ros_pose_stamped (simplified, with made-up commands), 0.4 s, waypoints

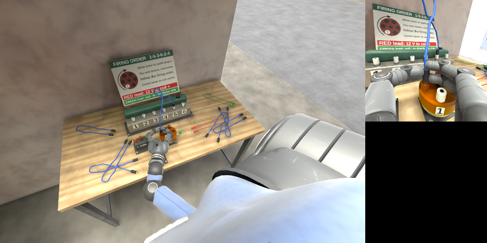R 656 -316 130, 77 -63 -3, -63 -78 0, 5, tips 0 -16 158, 15 7 160, -15 16 159. Base. Head -38 50. Camera 112 -51 900, 51 -40 -76, -62 -78 0
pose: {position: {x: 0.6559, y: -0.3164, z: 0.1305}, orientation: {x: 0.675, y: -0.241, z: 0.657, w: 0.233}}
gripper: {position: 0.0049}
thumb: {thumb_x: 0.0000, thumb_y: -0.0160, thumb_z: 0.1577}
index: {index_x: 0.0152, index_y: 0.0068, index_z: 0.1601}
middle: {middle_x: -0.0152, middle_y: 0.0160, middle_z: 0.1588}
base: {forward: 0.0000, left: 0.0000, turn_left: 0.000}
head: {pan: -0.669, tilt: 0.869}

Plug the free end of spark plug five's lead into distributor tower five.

pose: {position: {x: 0.6545, y: -0.3164, z: 0.1192}, orientation: {x: 0.676, y: -0.238, z: 0.656, w: 0.236}}
gripper: {position: 0.0000}
thumb: {thumb_x: 0.0000, thumb_y: 0.0015, thumb_z: 0.1475}
index: {index_x: 0.0152, index_y: -0.0093, index_z: 0.1500}
middle: {middle_x: -0.0152, middle_y: 0.0019, middle_z: 0.1519}
